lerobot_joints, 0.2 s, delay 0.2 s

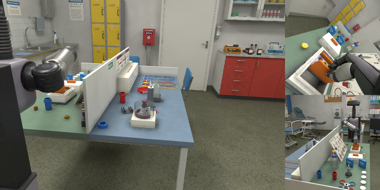R joints 103 -4 61 60 -102 -58 77, 622 107 132, 1 -1 -100, 100 -8 1, 0, tips 13 32 105, 21 44 106, 6 45 105, -8 32 50. Torso joints 817. Base. Camera -662 -598 560, 94 8 -34, 10 -99 3
{"j1.pos": 102.6, "j2.pos": -3.7, "j3.pos": 61.0, "j4.pos": 60.1, "j5.pos": -101.8, "j6.pos": -58.3, "j7.pos": 77.4, "grip.pos": 0, "thumb_x.pos": 12.7, "thumb_y.pos": 31.6, "thumb_z.pos": 104.6, "index_x.pos": 21.0, "index_y.pos": 43.7, "index_z.pos": 106.0, "middle_x.pos": 6.1, "middle_y.pos": 44.9, "middle_z.pos": 104.8, "ring_x.pos": -8.3, "ring_y.pos": 31.9, "ring_z.pos": 49.6, "t1.pos": 817.4, "forward.pos": 0.0, "left.pos": 0.0, "turn_left.pos": 0.0}

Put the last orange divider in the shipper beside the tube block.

{"j1.pos": 101.5, "j2.pos": -4.1, "j3.pos": 60.1, "j4.pos": 59.7, "j5.pos": -102.5, "j6.pos": -57.3, "j7.pos": 78.2, "grip.pos": 0, "thumb_x.pos": 14.6, "thumb_y.pos": 46.8, "thumb_z.pos": 98.9, "index_x.pos": 18.0, "index_y.pos": 36.0, "index_z.pos": 103.1, "middle_x.pos": 4.9, "middle_y.pos": 39.4, "middle_z.pos": 102.0, "ring_x.pos": -8.3, "ring_y.pos": 31.9, "ring_z.pos": 49.6, "t1.pos": 817.4, "forward.pos": 0.0, "left.pos": 0.0, "turn_left.pos": 0.0}
